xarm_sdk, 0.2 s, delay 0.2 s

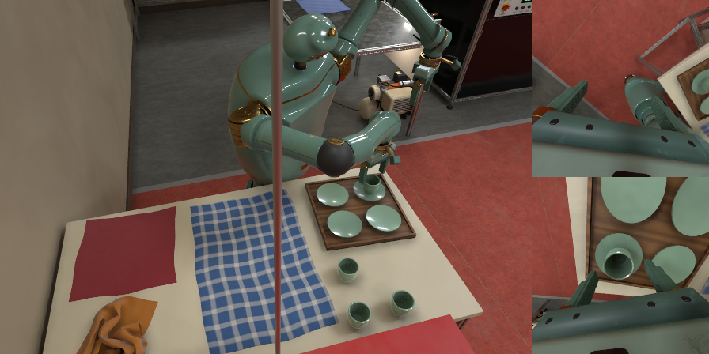R 411 22 898, 0 0 -100, -29 -96 0, 82. L 390 373 1030, 1 0 -100, 0 -100 0, 110. Base. Camera 734 -900 1774, -47 55 -69, 77 64 -2
right.set_servo_cartesian([410.6, 21.7, 897.5, 179.8, 0.0, -17.0])
right.set_gripper_position(632)
left.set_servo_cartesian([390.3, 373.0, 1030.4, 179.9, -0.3, -0.1])
left.set_gripper_position(850)
base.move(0.0, 0.0, 0.0)

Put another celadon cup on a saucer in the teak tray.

right.set_servo_cartesian([429.0, -35.1, 910.8, 179.9, 0.0, -18.8])
left.set_servo_cartesian([390.3, 372.8, 1030.5, 179.9, -0.3, -0.1])
base.move(0.3, 0.0, 0.0)
